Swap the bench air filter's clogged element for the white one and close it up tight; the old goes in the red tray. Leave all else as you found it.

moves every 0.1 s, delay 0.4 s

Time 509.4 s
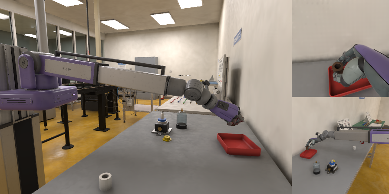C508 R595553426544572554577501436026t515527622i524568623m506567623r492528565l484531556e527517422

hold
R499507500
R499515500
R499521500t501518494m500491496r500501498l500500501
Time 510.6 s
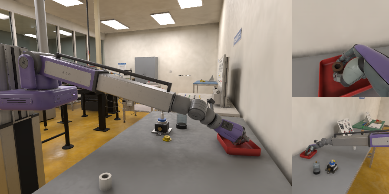C508 R597570424547572551574500433026t515527622i524568623m506568623r492529564l483531556e528530422

Rt500497500i500503500m500503500
Rt500493500i500507500m500506500r500500503l500500505
Rt500492500i500508500m500508500r499502506l499500505
Rt500495500r499502507l499501510
Rr499501505l499501507
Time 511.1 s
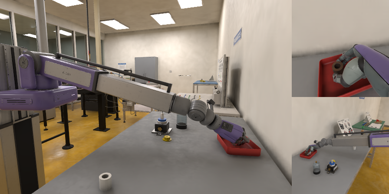C508 R597571424547572551574500433031t515524622i524570623m506570623r492528565l484531556e528530422

Rr500500505l500501504
Rr500501503l500501502
Rr500501503l500501502
Rr500502503l500501505
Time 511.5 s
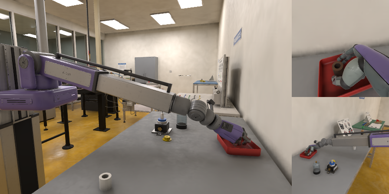C508 R597571424547572551574500433046t515517622i524578623m506578623r491530573l482531564e528530423

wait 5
R499488500
R498477499t500499500i499501500m500501500
R495470498t500496500i499504500m500504500
R490471495500501500500
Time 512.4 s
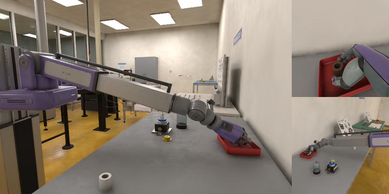C508 R597571424547572551574500433046t515517622i524578623m506578623r492532578l482532570e528530423

R476478487501502499500
R461486480501504499500
R451492475500505500500
R448494474500505500500
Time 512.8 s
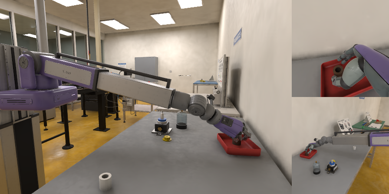C508 R596562424547572551574500432050t515515622i523580623m506580623r492532578l482532570e526522422

R447496472500504500500
R446497472500504500500
R446497472500505500500
R446498472500505500500
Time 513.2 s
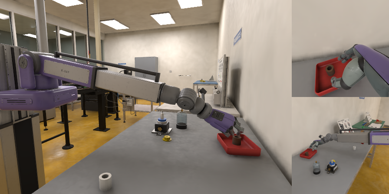C508 R581557416550572548570500428054t515513622i523582623m506582623r492532578l482532570e509518417

R446499472501505500500
R446499472501505500500
R446499472500505500500
R447500473500504500500
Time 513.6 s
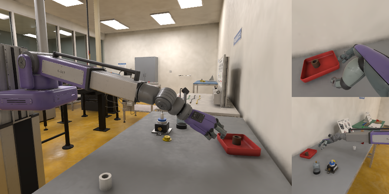C508 R560556405554571545565500424054t515513622i523582623m506582623r492532578l482532570e489517412

R446500472500505501500
R446500473500505501500
R446501472500505500500
R447502473500505500500
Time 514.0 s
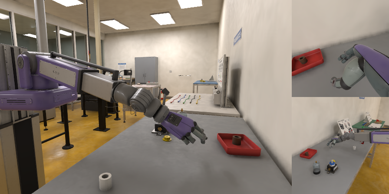C508 R539556394557571542559500420054t515513622i523582623m506582623r492532578l482532570e469517406

R447502472500505500500
R447501473500505500500
R447502472500505500500
R447503473500505501500
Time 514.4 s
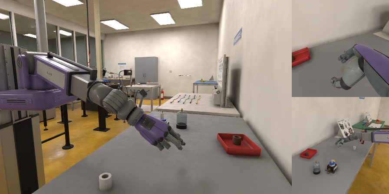C508 R518556383560571538554500416054t515513622i523582623m506582623r492532578l482532570e450517401

R446504472500505501500
R447505473500505500500
R449506473500504500500
R454507476500504500500
